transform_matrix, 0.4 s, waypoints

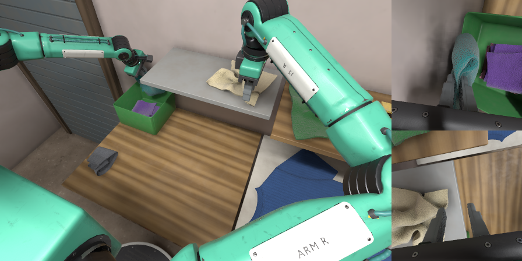R 612 -270 432, 10 -1 -99, -99 0 -10, 36. L 809 250 229, 50 -1 -87, -87 0 -50, 9. Base. Camera 119 -328 808, 60 27 -75, 41 -91 -1
right matrix: -0.003 -0.994 0.105 0.612 -1.000 0.002 -0.007 -0.270 0.007 -0.105 -0.994 0.432; gripper: 0.036
left matrix: -0.009 -0.866 0.500 0.809 -1.000 0.004 -0.010 0.250 0.007 -0.501 -0.866 0.229; gripper: 0.009
base: 0.000 0.000 0.000

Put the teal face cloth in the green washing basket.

right matrix: -0.003 -0.995 0.105 0.612 -1.000 0.002 -0.007 -0.271 0.007 -0.105 -0.994 0.432
left matrix: 0.000 -0.858 0.514 0.809 -1.000 -0.007 -0.013 0.252 0.015 -0.514 -0.857 0.208; gripper: 0.006
